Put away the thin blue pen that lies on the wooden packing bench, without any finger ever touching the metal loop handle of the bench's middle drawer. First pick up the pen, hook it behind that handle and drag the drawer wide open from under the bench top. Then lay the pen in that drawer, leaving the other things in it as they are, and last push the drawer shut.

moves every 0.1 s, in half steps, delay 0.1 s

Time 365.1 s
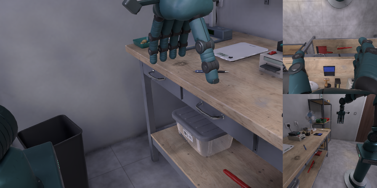C526 R514544367500600500459500591126t500424645i535574647m512574647r488574647l465574647

hold
Ri500503499l500503499
Ri500511495l500511495
Ri500520489l500520489
Ri500519489l500519489
Ri500516489l500516489
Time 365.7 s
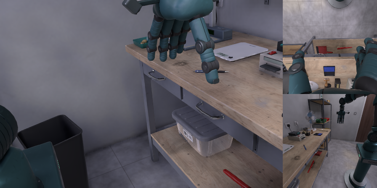C526 R514544367500600500459500591126t500424645i535588640m512574647r488574647l465588640

Ri500511491l500511491
Ri500507494l500507494
hold
hold
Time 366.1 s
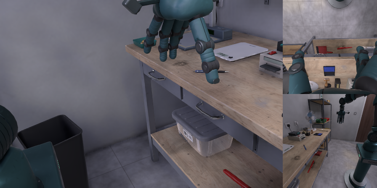C526 R514544367500600500459500591126t500424644i535602629m512574647r488574647l465602629

R500502504500504500500t500504500m500496500r500496500
R502504510500508500500t500507500m500493500r500493500
R506506522500520500500t500510500m500491500r500491500
R509510536500532500500t500510499m500490499r500490499
R510516554500546500500t500509499m500490499r500490499
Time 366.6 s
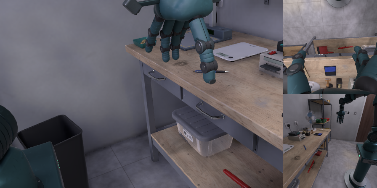C526 R515545370500600500468500595114t500432645i535602629m512565647r488565647l465602629

R512522566500556500500t500508500m500490500r500490500
R515524573500564500500t500507500m500490500r500490500
R517524579500566500500t500507499m500489500r500489500
R517524579500568500500t500507499m500489497r500489497
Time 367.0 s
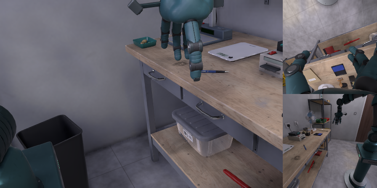C526 R517549381500600499499501600096t500440645i535602629m512554647r488554647l465602629

R515524578503568499500t500508499m500489493r500489493
R515524578503568499500t500509500m500489489r500489489
R516526580503568499500t500510499m500490487r500490487
R515526582500570500500t500510495m500490491r500490491
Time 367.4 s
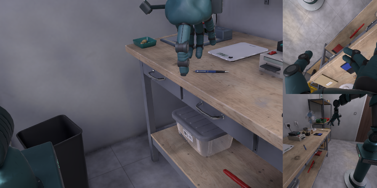C526 R521554398500600500549500587070t500448644i535602629m512536637r488536637l465602629

R514526580500570500500t500511491m500490495r500490495
R514526580500570500500t500510490m500490499r500490499
R516526580503570499500t500510488m500495500r500495500
R515526582503572499500t500509491m500495500r500495500
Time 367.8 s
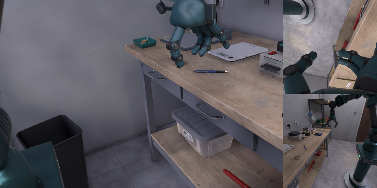C526 R523558412500600499580501561047t500460638i535602629m512526631r488526631l465602629

R515526582500572500500t500509494m500496500r500496500
R515526582500572500500t500508498m500497500r500497500
R515528584500572500500t500507500
R515526584501574498500t500503501
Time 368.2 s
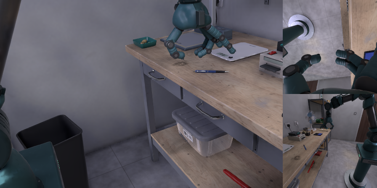C526 R527564430500600499599500511031t500472628i535602629m512520631r488520631l465602629

R515528584501574498500t500505499i500498502m500497499r500497499l500498502
R517528585501574498500t500502500i500501500m500500499r500500499l500501500
R517528585502572501500m500499500r500499500
R516528587502574501500t500502500m500501500r500501500
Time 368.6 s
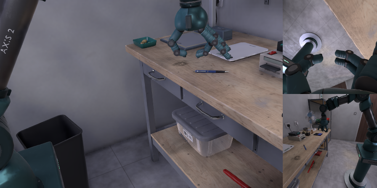C526 R530569446500600499593500462026t500475628i535603629m512519630r488519630l465603629

R514528586500574500500
R516530587501576498500t500502500
R518532588501576498500
R518532588501576498500
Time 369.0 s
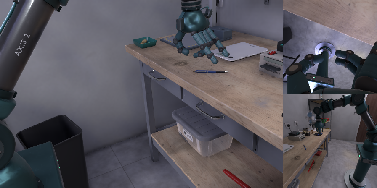C526 R533575463500600500563500422025t500477628i535601630m512520630r488520630l465601630

R516532587500576500500l500502498
R516530587502578501500
R515530584502578501500i500502498
R518534586501576498500
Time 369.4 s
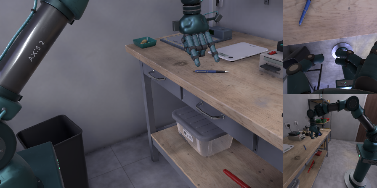C526 R535580478500600500523500403025t500477628i535601630m512520630r488520630l465601631

R521538589501574498500
R524538582500562500500
R527534565500544500500
R523526544500526500500
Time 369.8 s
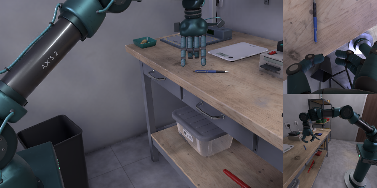C526 R539587494500600500475500403025t500477628i535601631m512520630r488520630l465601631

R515518526
R511510511
hold
hold
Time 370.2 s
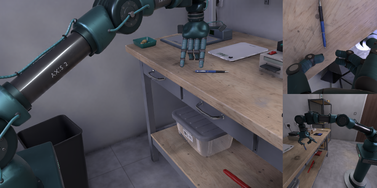C526 R542591501500600499464499407025t500477628i535601631m512520630r488520630l465601631

hold
hold
Ri500502498l500502498
R505506504t500501499
R508516508500498500500t500504498i500499500m500497499r500497499l500499500
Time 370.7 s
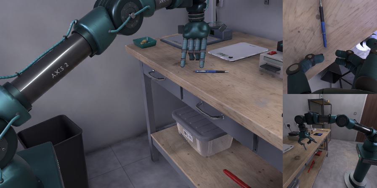C526 R543591501500600500464500407025t500477628i535601631m512520630r488520630l465601631

R510536513t500501500i500502498m500499500r500499500l500502498
R508550512500496500500t500504499i500501499m500497499r500497499l500501499
R509556510t500500501i500504496m500500501r500500501l500504496
R511552505500496500500
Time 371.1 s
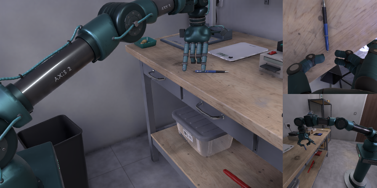C526 R544598503500600500466499406020t500479628i535598633m512518630r488518630l465599633

R513544501i500503498m500501501r500501501l500503498
R509536499
R507524499i500504496l500504496
R503516499
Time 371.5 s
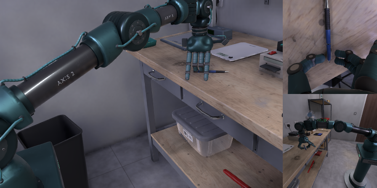C526 R546606503500600499467499405021t500479628i535600631m512518631r488518631l465600631

hold
hold
hold
R500502500
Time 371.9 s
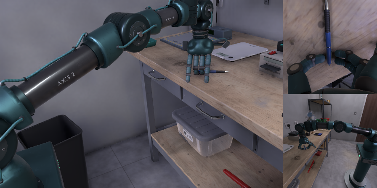C526 R547608503500600500467500405021t500479628i535602629m512518631r488518631l465602629

hold
R500504500
hold
R500506500
Rm500501500r500501500
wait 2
Rt500503500m500497500r500497500
Rt500504500m500496500r500496500
Rm500496500r500496500
Rt500504501m500496501r500496501
Rm500496501r500496501
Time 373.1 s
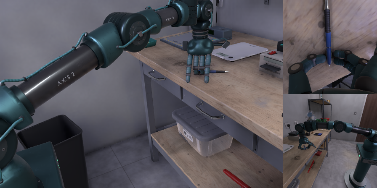C526 R547608503500600500467500405014t500482628i535602629m512515630r488515630l465602629

R500506500t500503501m500496501r500496501
Rt500504500m500495500r500495500
Rt500504500m500495500r500495500
Rt500500499m500500499r500500499
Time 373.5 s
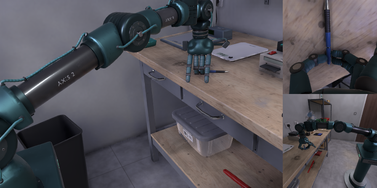C526 R547608503500600500467500405008t500484629i535602629m512511631r488511631l465602629

R500506500t500502499i500497503m500499499r500499499l500497503
Rt500502498i500494505l500494505
Rt500503499i500494505m500498499r500498499l500494505
Ri500494505m500497499r500497499l500494505
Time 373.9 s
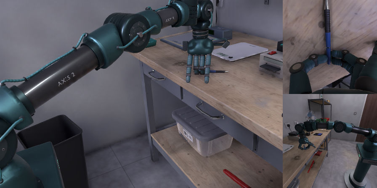C526 R547608503500600500467499405008t500485628i535599632m512511630r488511630l465599632

R500504500i500494505l500494505
hold
R500504500i500494505l500494505
R498500499
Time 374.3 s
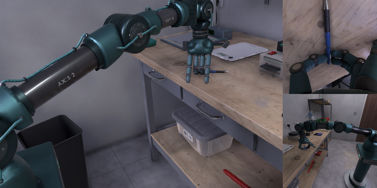C526 R547608503499600499467499405007t500485628i535598633m512510630r488510630l465598633

R496494494502498501500i500494505l500494505
R486488486502492501500
R478484474503486499500
R463484459503478499500
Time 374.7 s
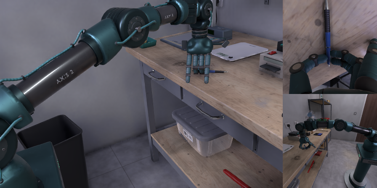C526 R545606501499600499471498404007t500485628i535593637m512510630r488510630l465592638

R455488447501474498500
R449492440500472500500
R446496438500470500500
R449500440499472502500
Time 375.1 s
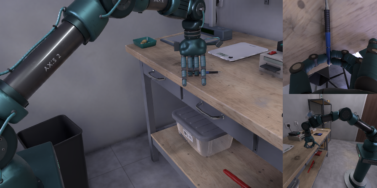C526 R536604491500600500488500401007t500485628i535592638m512510630r488510630l465592638

R454504448499474502500
R465510459497480501500
R474514470500486500500
R485516483500492500500
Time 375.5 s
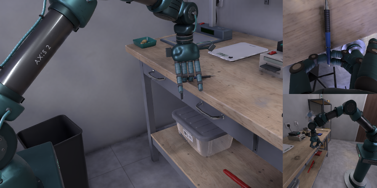C526 R528605482500600499504499400007t500485628i535592638m512510630r488510630l465592638

R493514491
hold
hold
hold
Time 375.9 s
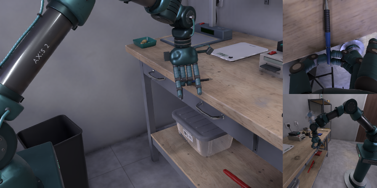C526 R527607480500600499506499400007t500485628i535592638m512510630r488510630l465592638

Rm500499500r500499500
Rt500501499
Rt500499500m500501500r500501500
hold
Rt500499500m500501500r500501500
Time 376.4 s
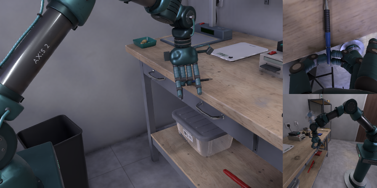C526 R527607480499600499506499400008t500484628i535592638m512511630r488510630l465592638

Rt500498500m500501500r500501500
Rt500496500m500503500r500503500
Rt500495500i500503497m500506500r500506500l500504497
Rt500497500i500507495m500506500r500506500l500507494
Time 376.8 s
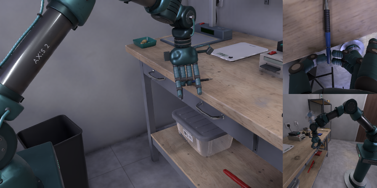C526 R527607480499600499506499400011t500483628i535592638m512512630r488512630l465592638

Rt500498500i500508493
Ri500507494l500507494
Ri500505496
Rl500504497
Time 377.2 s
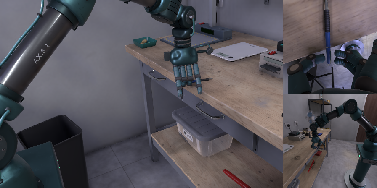C526 R527607480499600499506499400020t500480628i535600631m512518630r488518630l465600632

R499506502504498500500i500502499
R498510504509498499500t500502500m500498500r500498500l500501499
R499508502509500499500t500505500m500495500r500495500
R499504502504500500500t500505500
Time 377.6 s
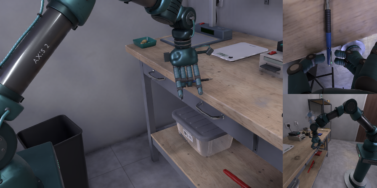C526 R526609480500600503507503400019t500480628i535601630m512517630r488517630l465602630

Rt500505500m500495500r500495500
Rm500495500r500495500
Rt500503500m500495500r500495500
Rt500504500m500495500r500495500
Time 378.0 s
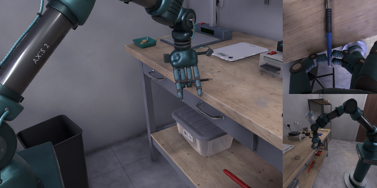C526 R526609481500600504507504400009t500484629i535601631m512511631r488511631l465600632

Rt500500499m500499500r500500499
Rt500502498i500500499m500499498r500499498l500501499
Ri500497503m500498498r500498498l500497502
Rt500503498i500495504m500497498r500497499l500495504
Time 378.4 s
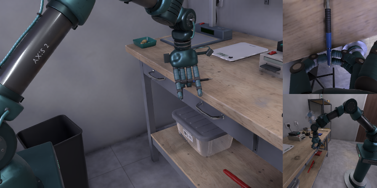C526 R526609481500600504507504400007t500485629i535600631m512510631r488510630l465600632

Ri500495504m500497499l500495504
Ri500495503
Ri500495503l500499501
Ri500496503
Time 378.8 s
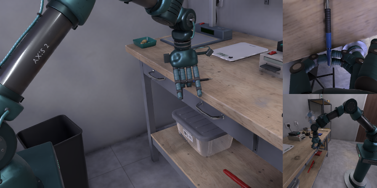C526 R526609481500600504507504400006t500485628i535592638m512510630r488510630l465592638

Ri500493504
Rt500507497i500496502m500494497r500494497l500501499
Rt500512493i500499500m500490494r500490494
Rt500516490i500496502m500487492r500487492l500499500
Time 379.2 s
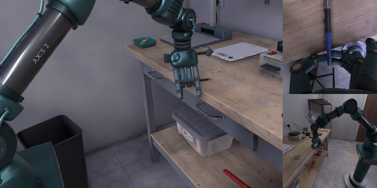C526 R526609481500600504507504400005t500486628i535587640m512509630r488509630l465592638

Ri500494503m500487492l500496503
Ri500493504m500486492r500486493l500493504
Ri500495503
Ri500496502l500497501
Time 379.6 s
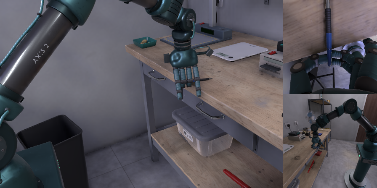C526 R526609481500600504507504400003t500487627i535581644m512509630r488509630l465587641

R500498500r500486492l500496502
R493494497l500495503
R485490494501500498500
R469488485501500492500
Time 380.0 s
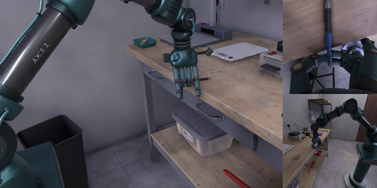C526 R526608480500600504507504400003t500487627i535578645m512509630r488508630l465582644

R458488476502500486500
R451496467503500473500
R453512461501498461500
R455528457499498450500
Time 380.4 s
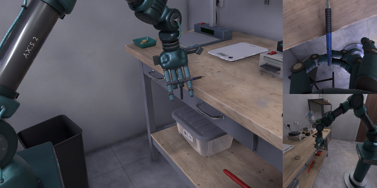C526 R517607474516599506508505400003t500487627i535578645m512509630r488508630l465580645

R460538455499496445500
R467552454500494444500
R477564456499492445500
R487582458498490447500
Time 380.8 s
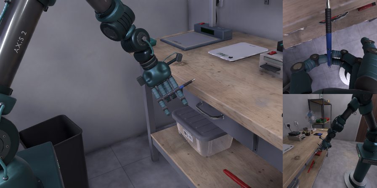C526 R512617466550586507513501401003t500487627i535578645m512509630r488508630l465580645

R499594461499486450500
R512608466499484456500
R525614471497482460500
R534616475498482464500
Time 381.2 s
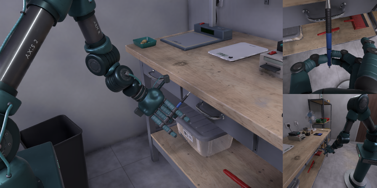C526 R514635459572568513522495403003t500487627i535578645m512509630r488508630l465580645

R540616476498480469500
R548616479501482472500
R557616483503482471500
R564604492508484475500
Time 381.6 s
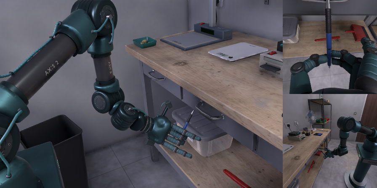C526 R521654456581555521532489406003t500487627i535578645m512509630r488508630l465580645

R566576502513492484500
R563542509516500494500
R548518514513504499500
R530506510508504501500
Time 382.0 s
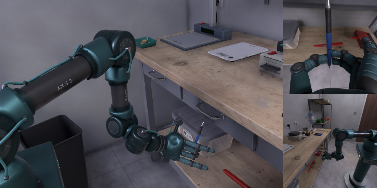C526 R534667457584546529535494407003t500487627i535578645m512509630r488508630l465580645

hold
R504500502502500501500t500514492r500486491l500500499
hold
Rl500499500
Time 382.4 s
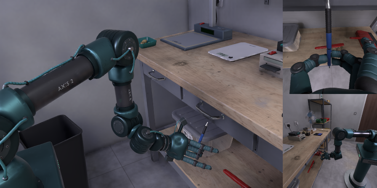C526 R536667458584545529535496406003t500487627i535578645m512509630r488508630l465579645

R501498498
R503496499
R504492502
R509484504
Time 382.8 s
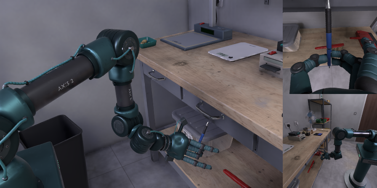C526 R536666458584545529535497406003t500487627i535578645m512509630r488508630l465579645

R513472505
R518462508
R518454508
R518454508
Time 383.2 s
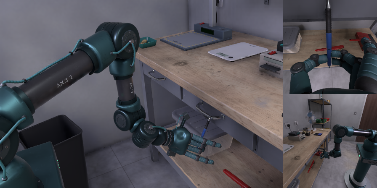C526 R539659459584545529535497406003t500487627i535578645m512509630r488508630l465579645

R517456507
R514464508
R511472505
R507482503
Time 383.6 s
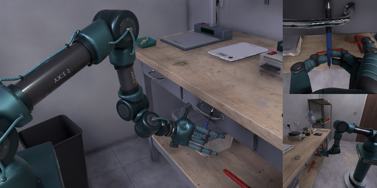C526 R542653460584545529535496406003t500487627i535578645m512509630r488508630l465579645

R506486502
hold
R500498500
hold
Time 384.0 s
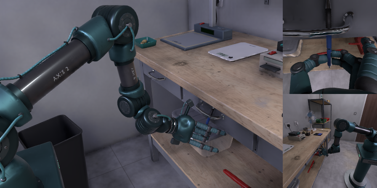C526 R542650460584545529535497406003t500487627i535578645m512509630r488508630l465579645

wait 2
R502496501
R503492499
R504488500
R504488500
R504486500
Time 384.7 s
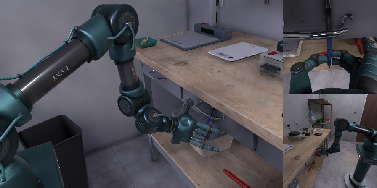C526 R543649460584545529535497406003t500487627i535578645m512509630r488508630l465579645

R504488500
R502488501r500485490l500499500
R502490501
R498492499
